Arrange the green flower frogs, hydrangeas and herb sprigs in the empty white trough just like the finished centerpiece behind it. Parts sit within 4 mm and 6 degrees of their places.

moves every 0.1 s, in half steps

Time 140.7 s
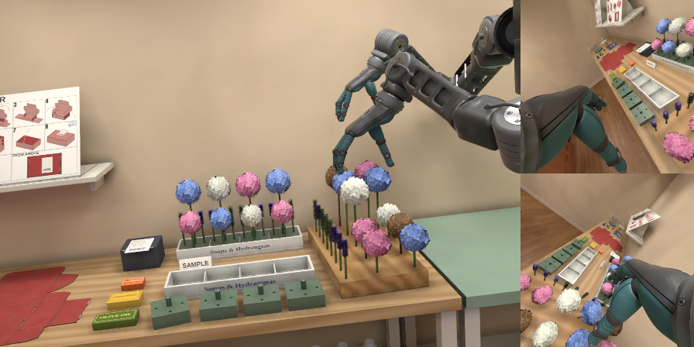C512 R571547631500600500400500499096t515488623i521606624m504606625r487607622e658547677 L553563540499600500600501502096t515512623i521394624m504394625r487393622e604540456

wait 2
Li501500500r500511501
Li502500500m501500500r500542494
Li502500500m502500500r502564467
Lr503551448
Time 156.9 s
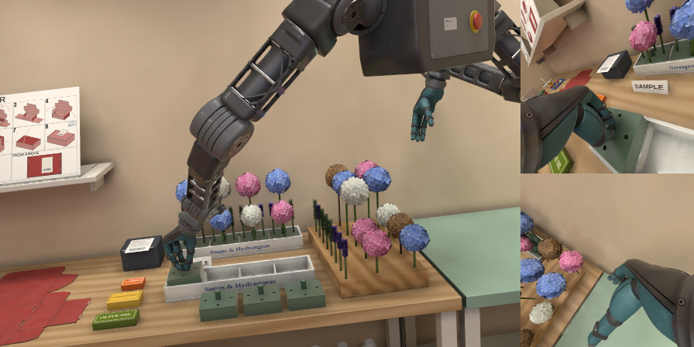C512 R625568659480584449482548586096t515488623i521606624m504606625r487607622e683540586 L432632593495600504580507441004t515467624i524447625m506448625r490457556e478531507

L494502499
L498504500500500500500
L502506498
L502504500
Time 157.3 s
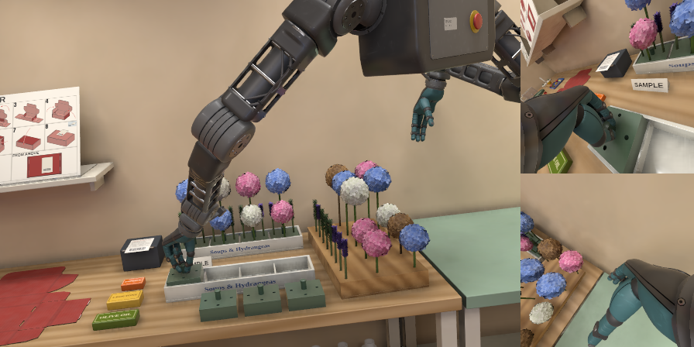C512 R625568659480584449482548586096t515488623i521606624m504606625r487607622e683540586 L432634592495600504580506440005t515467624i524448625m506448625r490457556e478531508

hold
hold
hold
L500506498
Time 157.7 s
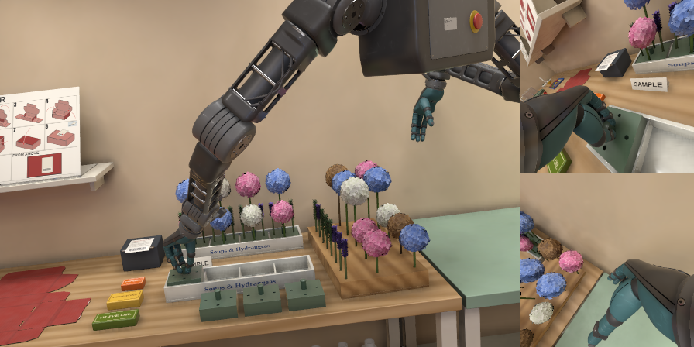C512 R625568659481584449482548586096t515488623i521606624m504606625r487607622e683540586 L432634593495600504580507440005t515467624i524448625m506448624r490457556e479532508

L502514498
L504516499
L502512500
L500506500
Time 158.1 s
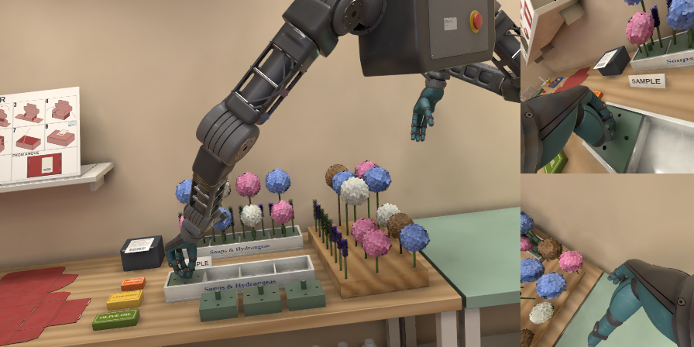C512 R625568659481584449482548586096t515488623i521606624m504606625r487607622e683540586 L433638592495600504580507440005t515467624i524448625m506448624r490457556e481534510

L500502500
hold
L500500500
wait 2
L500504500t501492498i499505498m500502499
Lt500501500i500501500m500501500
Lt500502500i500498500m500498500
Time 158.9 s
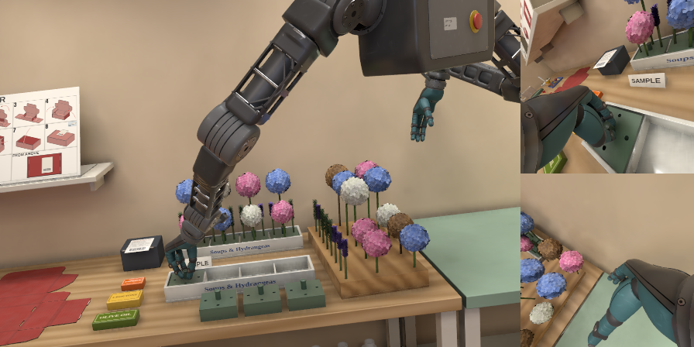C512 R625568659480584449482548586096t515488623i521606624m504606625r487607622e683539586 L432638592495600504580507440006t515469624i525447625m506448624r490457556e481534510

Lt500504500i500496500m500495500
Lt500509500i500487500m500485500r500501502
Lt500509500i499485500m500485501r500501505
Lt500509500i499490500m500490501r500501505
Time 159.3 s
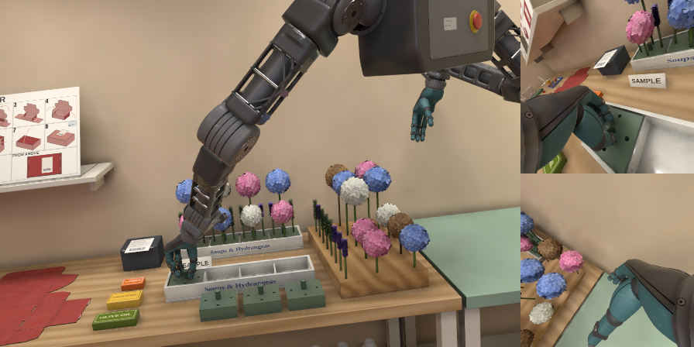C512 R625568659480584449482548586096t515488623i521606624m504606625r487607622e683540586 L432638593495600505580507440026t515475624i524434625m506434625r490458559e481534510

Lt500507500r500501506
L502490498r500501505
L502470498i500501500m501500500r500501504
L506458489t500497501e478472465
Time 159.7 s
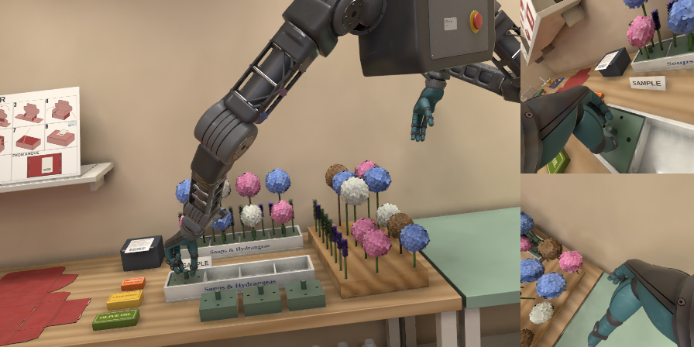C512 R625568659480584449482548586096t515488623i521606624m504606625r487607622e683540586 L433634592495600504580507440033t515480624i524433625m506433625r490459565e480533508

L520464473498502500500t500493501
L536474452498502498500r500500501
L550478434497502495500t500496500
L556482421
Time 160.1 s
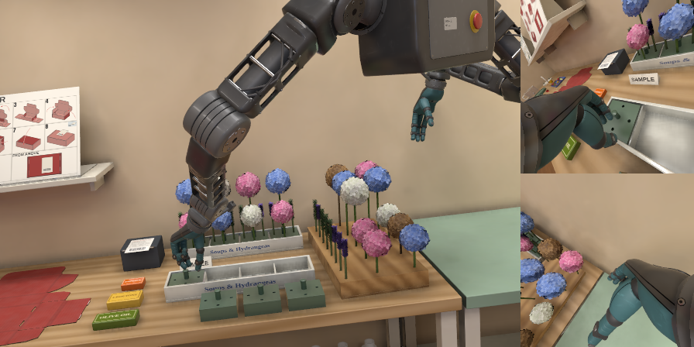C512 R625568659480584449482548586096t515488623i521606624m504606625r487607622e683539586 L441628581497600503579504439026t515474625i524434625m507433625r490459566e477527495

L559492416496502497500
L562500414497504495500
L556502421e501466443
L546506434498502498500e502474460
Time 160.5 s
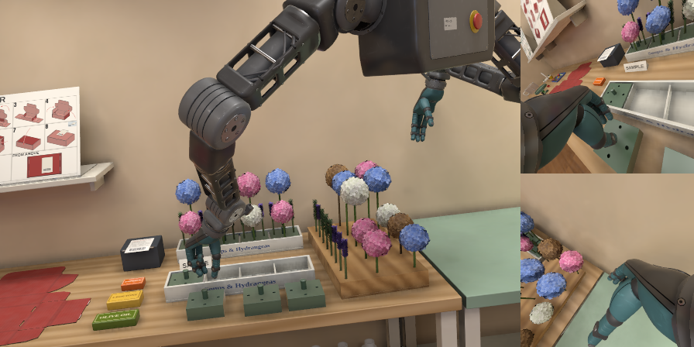C512 R625568659480584449482548586096t515488623i521606624m504606625r487607622e683539586 L453628564498600502578502438025t515473625i524434625m507433625r490459566e478520480

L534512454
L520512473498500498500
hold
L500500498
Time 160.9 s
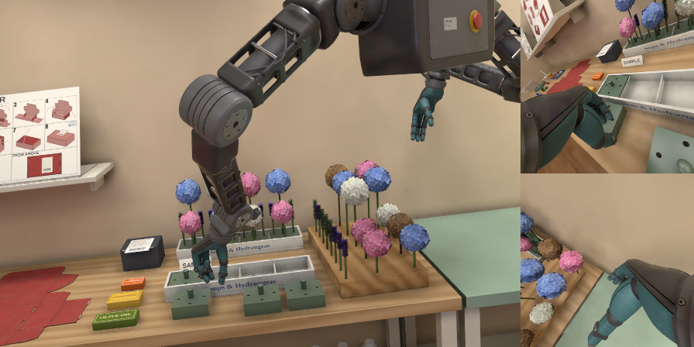C512 R625568659480584449482548586096t515488623i521606624m504606625r487607622e683539586 L457630559499600501578501438025t515473625i524434625m507433625r490459566e479519477

hold
hold
L482502521500492500500
L459502541500484500500
L446500559500476500500
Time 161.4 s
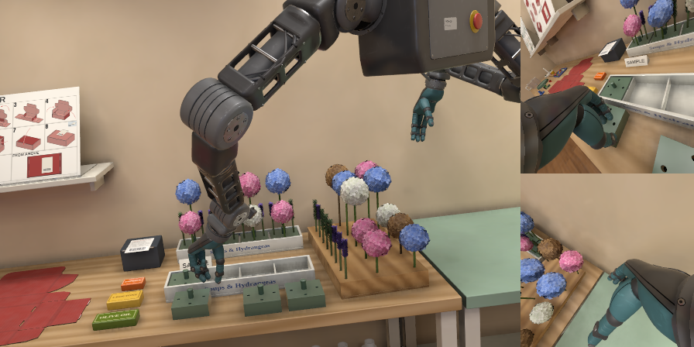C512 R625568659480584449482548586096t515488623i521606624m504606625r487607622e683539586 L453630563500600501582501442025t515473625i524434625m507433625r490459566e478521480

L439500561498474500500
L438498565500474500500
L441498562500474500500
L453500550500478500500e496520560
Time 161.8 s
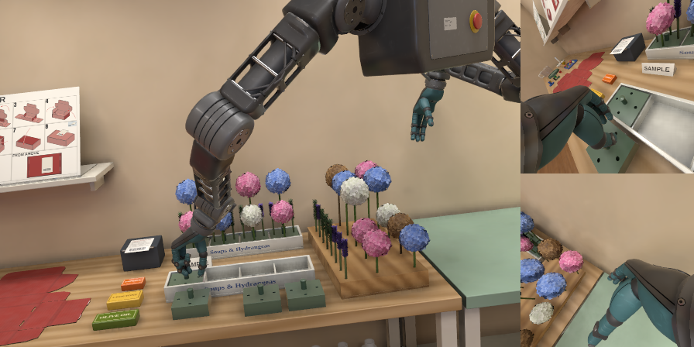C512 R625568659481584449482548586096t515488623i521606624m504606625r487607622e683539586 L440630576500600500591500459025t515473625i524434625m507433625r490459566e478528493

L466500540500484500500
L480500520500492502500
hold
hold
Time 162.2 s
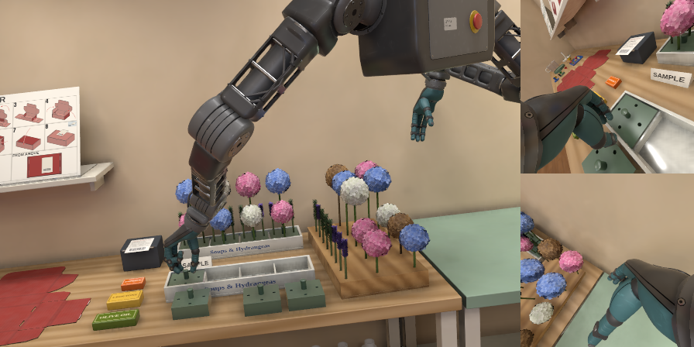C512 R625568659480584449482548586096t515488623i521606624m504606625r487607622e683540586 L435630581500600500594500466025t515473625i524434625m507433625r490459566e478530499

L500500500500500500500
hold
L501500496500502500500
L505502473500514500500
L510506447500530500500
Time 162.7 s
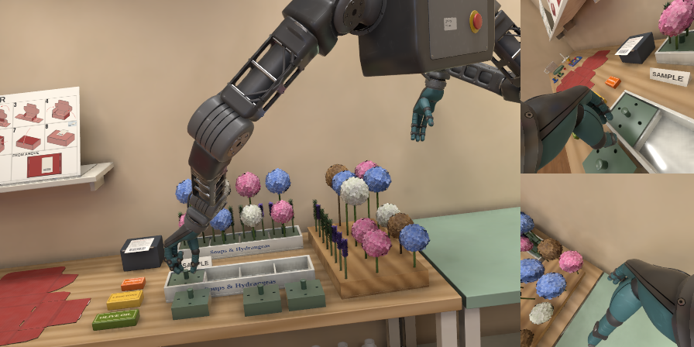C512 R625568659480584449482548586096t515488623i521606624m504606625r487607622e683540586 L436630579500600500593500462025t515473625i524434625m507433625r490459566e478529497

L511510435500536500500
L512512439500536498500
L509518453500528498500
L507528467500520500500
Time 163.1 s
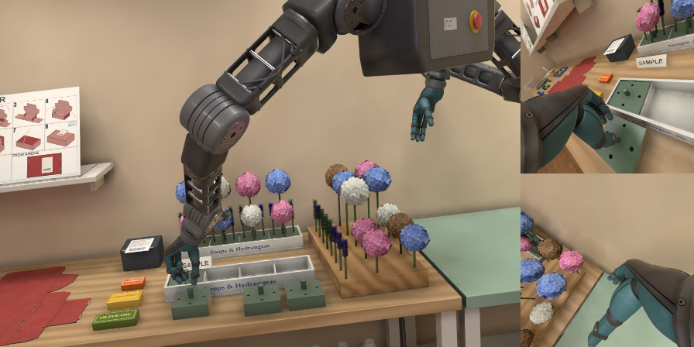C512 R625568658480584449482548586096t515488623i521606624m504606625r487607622e683540586 L438633567500600500581500441025t515473625i524434625m507433625r490459566e477523487

L505540485
L503544495
L500530502
hold
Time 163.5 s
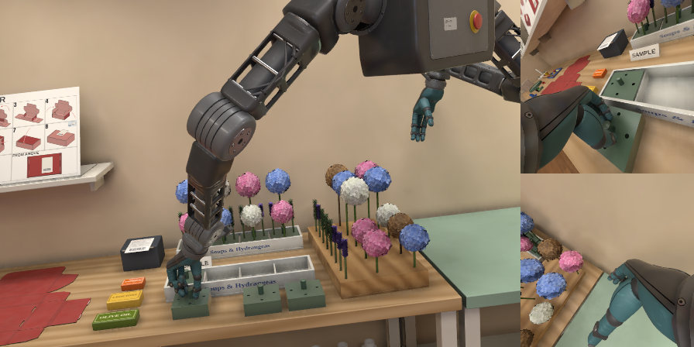C512 R625568659480584449482548586096t515488623i521606624m504606625r487607622e683540586 L439641565500600500578500437025t515474625i524434625m507433625r490459566e479527489

hold
hold
Lt500494500i500504500m500505500
hold
Lt500494500i500505500m500505500
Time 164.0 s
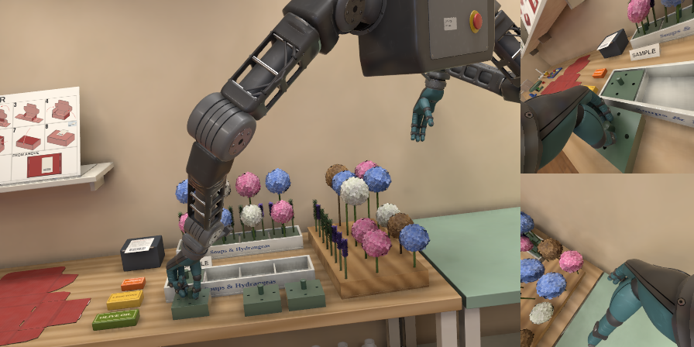C512 R625568659480584449482548586096t515488623i521606624m504606625r487607622e683540586 L439640565500600500578500437020t515471625i524436625m507436625r490459566e479527489

Lt500494499i500505500m500505500
Lt500494499i500505500m500505500
Lt500494500i500505500m500505500
Lt500499500i500505500m500505500
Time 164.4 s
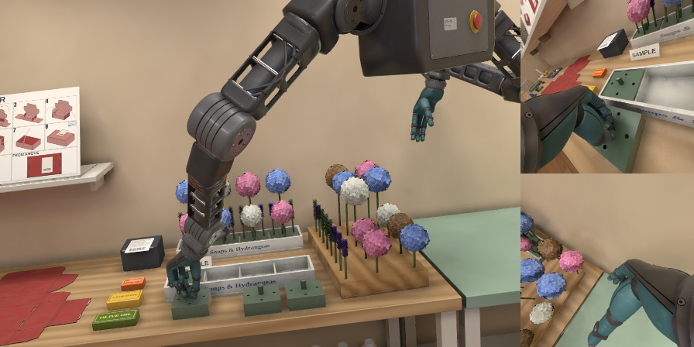C512 R625568659480584449482548586096t515488623i521606624m504606625r487607622e683540586 L439640565500600500578500437011t515468625i524442625m507442625r490459566e479527489

Li500505500m500505500
L500502500t500500499i500501500m500505500
Lt500494498i500502499m499501499
Lt501486496i499504498m499502498r500500498
Lt501481494i498507497m499505496r500500497
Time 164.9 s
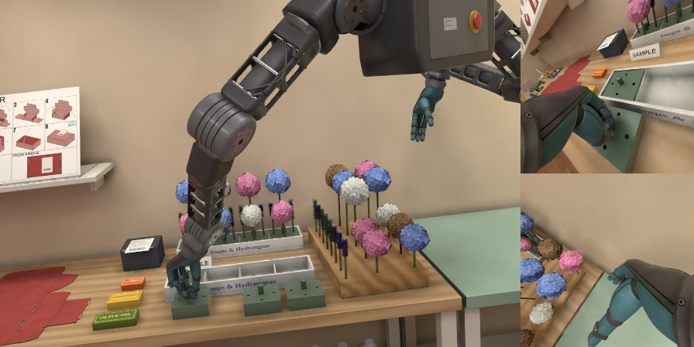C512 R625568659480584449482548586096t515488623i521606624m504606625r487607622e683540586 L439641565500600500578500437007t515467624i524445625m506446625r490459566e479528489

L500498500t502481494i498508497m500506497
L498476500i498509497r500500497
L498452502r500500497
L496432501t502484495i498510496m499507497e475452473
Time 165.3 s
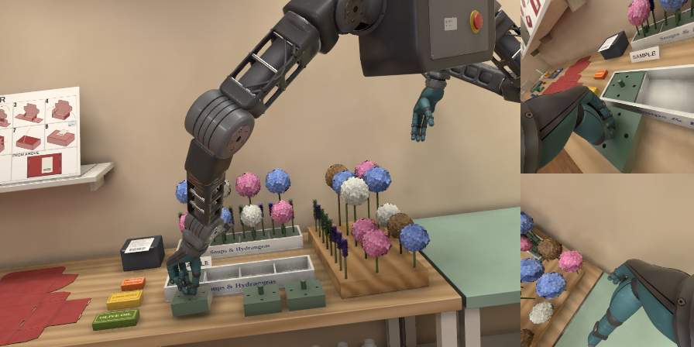C512 R625568659481584449482548586096t515488623i521606624m504606625r487607622e683540586 L439636564500600500578500437005t515465624i524444626m506446625r490459562e478525487

L497424504r500500497e475450473
L504438509e483462480
L512458521e491482494
L523478537i497511496r500499497e496502511
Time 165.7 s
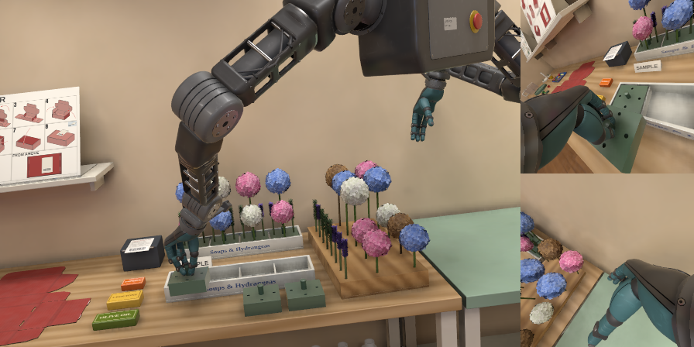C512 R625568659480584449482548586096t515488623i521606624m504606625r487607622e683540586 L439625566500600500578500437004t515464624i525444626m506447625r490459559e474517483

L534490554e501518525
L547496571e505530536
L555498582m500504497r500499499e510538545
L553496582e509536549
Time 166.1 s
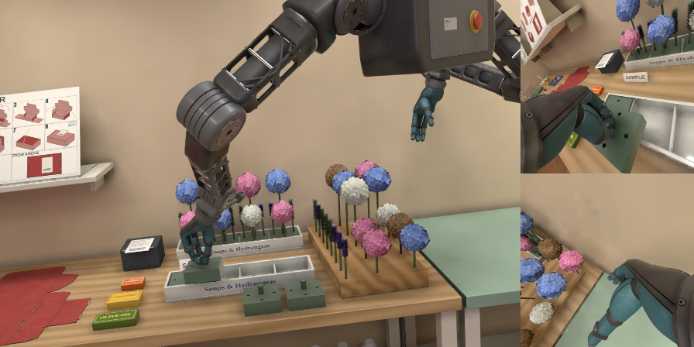C512 R625568659481584449482548586096t515488623i521606624m504606625r487607622e683540586 L449623580500600500578500437004t515464624i525444626m506447624r490458556e476523490

L547496572e509532547
L535504552e511526537
L524510533e511520529
L511508516e505512515
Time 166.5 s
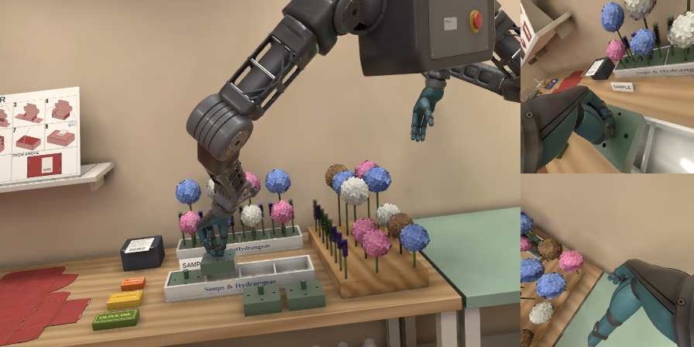C512 R625568659481584449482548586096t515488623i521606624m504606625r487607622e683539586 L457624592500600500578500438004t515464624i525444626m506447624r490458556e478529498

Le501504504
Lt501485495i497512495m500504499r500499500
hold
L500498498502498500500
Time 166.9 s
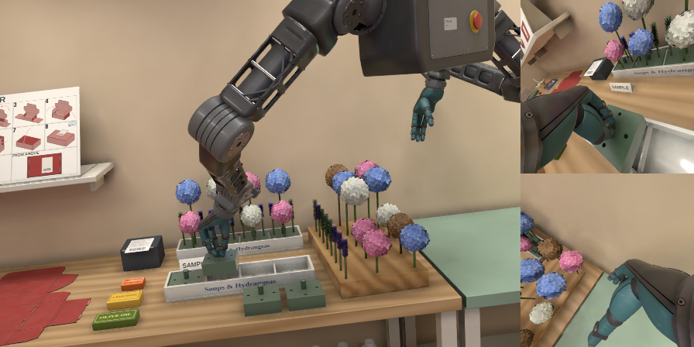C512 R625568659481584449482548586096t515488623i521606624m504606625r487607622e683540586 L458625593500600500578500438004t515464624i525444626m506447625r490457556e478530499

L501504496508492502500
L502512492511488504500
L503512495
L500506498
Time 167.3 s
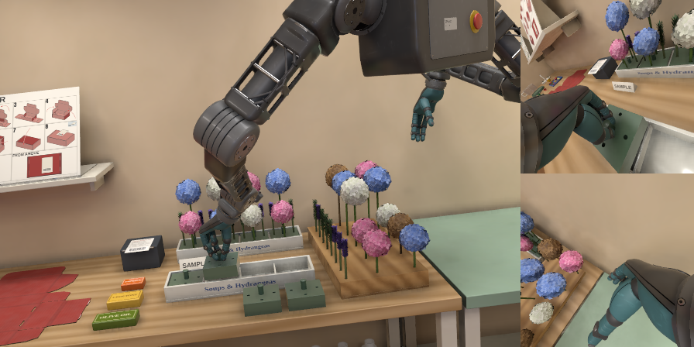C512 R625568658481584449482548586096t515488623i521606624m504606625r487607622e683540586 L459628592498600505582505442004t514464624i525444626m506447625r490457556e481532497

L498504502
L500508500
L502506502
L499502506
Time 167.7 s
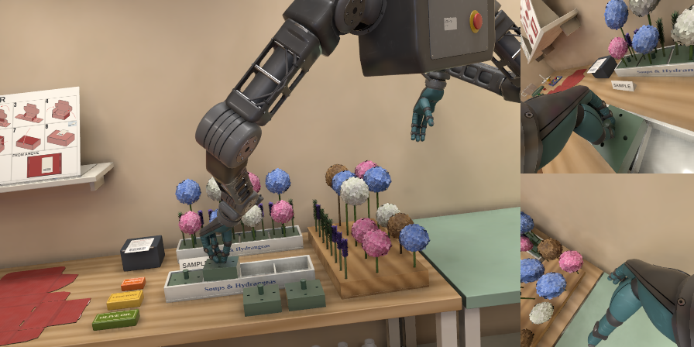C512 R625568659481584449482548586096t515488623i521606624m504606625r487607622e683540586 L458629592498600505582505442004t514464624i525444626m506447625r490457556e481533498

L498500508
L500500508t503485495i496513495m500504498
L499502504
L497500505
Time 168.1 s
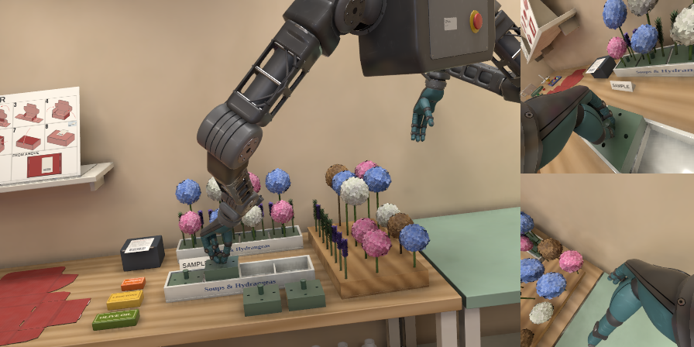C512 R625568658481584449482548586096t515488623i521606624m504606625r487607622e683540586 L459630594498600505582505442003t515464624i524443626m506448625r490457556e482534500

L498502502
L499504496
L499506496
L495506497
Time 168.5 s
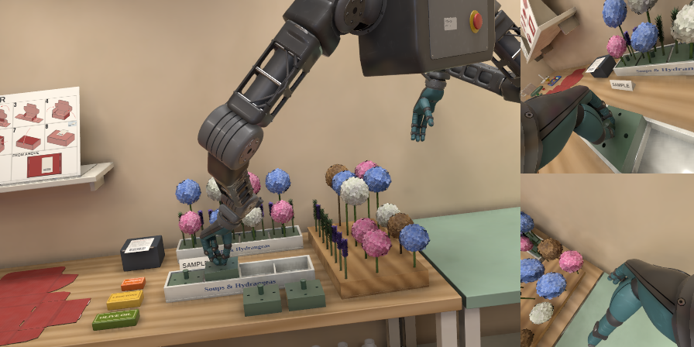C512 R625568659480584449482548586096t515488623i521606624m504606625r487607622e683540586 L458632593498600505581505442003t515464624i524443626m506448625r490457556e482534500

L492502498
L490500498
L492500498
L494500499
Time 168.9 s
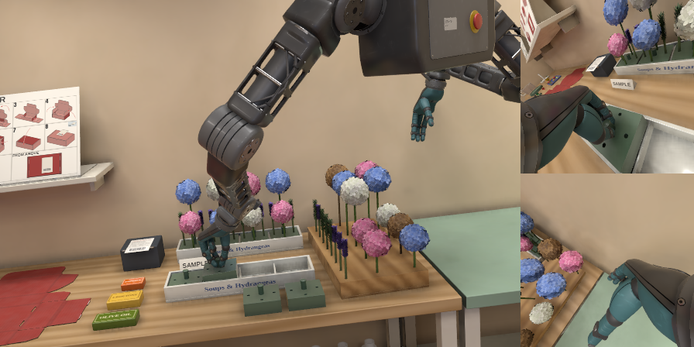C512 R625568659480584449482548586096t515488623i521606624m504606625r487607622e683540586 L457633593498600505581505442003t515464624i524443626m506448625r490457556e482534500

L500504500
L502506500
L502504500
L500500500
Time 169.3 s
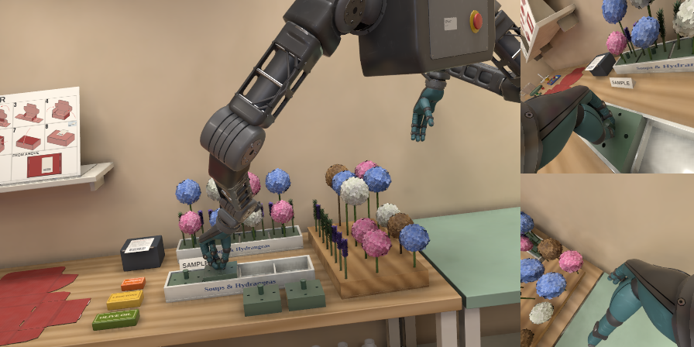C512 R625568659481584449482548586096t515488623i521606624m504606625r487607622e683540586 L457634593498600505581505442003t515464624i524443626m506448625r490457556e483535501

hold
L500496500
L500496500
L502504500
